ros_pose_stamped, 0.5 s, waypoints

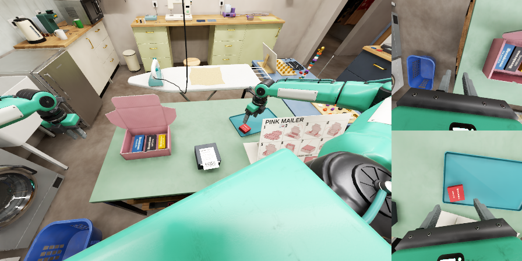R 470 -560 115, 1 1 -100, 16 -99 -1, 83. L 678 306 189, -1 1 -100, -31 -95 -1, 29. Base. Head -25 52. Camera 123 -34 686, 56 -26 -79, -43 -90 0
right_pose: {position: {x: 0.4699, y: -0.5605, z: 0.1150}, orientation: {x: -0.997, y: -0.080, z: -0.004, w: 0.003}}
right_gripper: {position: 0.0825}
left_pose: {position: {x: 0.6784, y: 0.3059, z: 0.1885}, orientation: {x: -0.987, y: 0.159, z: 0.004, w: 0.005}}
left_gripper: {position: 0.0294}
base: {forward: 0.0000, left: 0.0000, turn_left: 0.000}
head: {pan: -0.444, tilt: 0.903}

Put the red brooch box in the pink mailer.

right_pose: {position: {x: 0.4668, y: -0.5643, z: 0.0784}, orientation: {x: -0.997, y: -0.080, z: -0.004, w: 0.002}}
right_gripper: {position: 0.0715}
left_pose: {position: {x: 0.6782, y: 0.3060, z: 0.1886}, orientation: {x: -0.987, y: 0.159, z: 0.004, w: 0.004}}
base: {forward: 0.0000, left: -0.0001, turn_left: 0.000}
